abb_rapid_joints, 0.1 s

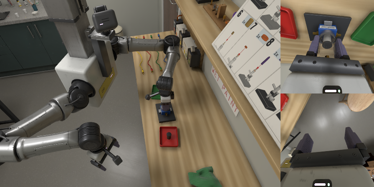R joints 39 116 -30 135 -67 76 41, 288 -429 240, 13 9 -99, -19 -98 -11, 94. L joints 87 20 -92 110 -94 88 -72, 432 7 87, 0 0 -100, -30 95 0, 44. Torso joints 370. Base. Camera 579 -699 978, -26 62 -74, 95 29 -9
T_ROB_R: MoveAbsJ [39.1,115.6,-29.5,135.1,-66.9,75.6,40.7], vmax, fine, tool0;
T_ROB_R: g_MoveTo 94.0;
T_ROB_L: MoveAbsJ [86.5,19.7,-92.3,109.7,-94.2,88.1,-72.5], vmax, fine, tool0;
T_ROB_L: g_MoveTo 44.3;
Set_torso [369.9];
Set_base [0.0,0.0,0.0];

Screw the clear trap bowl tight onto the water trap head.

T_ROB_R: MoveAbsJ [39.1,115.5,-29.4,135.0,-66.9,75.7,40.7], vmax, fine, tool0;
T_ROB_L: MoveAbsJ [87.0,19.7,-92.7,109.5,-94.0,87.6,-99.1], vmax, fine, tool0;
T_ROB_L: g_MoveTo 34.5;
